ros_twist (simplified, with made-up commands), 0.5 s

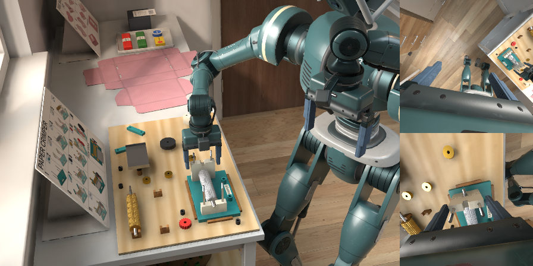R 337 -270 89, 0 0 -100, -87 50 0, 85. L 405 217 478, 0 0 -100, 0 -100 0, 110. Base. Camera 1103 657 1065, -51 -63 -58, -75 66 -4

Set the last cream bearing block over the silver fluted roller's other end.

right_twist: {linear: {x: -0.054, y: -0.075, z: 0.109}, angular: {x: 0.01, y: 0.01, z: 0.55}}
right_gripper: {position: 0.088}
left_twist: {linear: {x: 0.000, y: 0.000, z: 0.000}, angular: {x: 0.00, y: 0.00, z: 0.00}}
left_gripper: {position: 0.110}
cmd_vel: {linear: {x: 0.000, y: 0.000}, angular: {z: 0.000}}
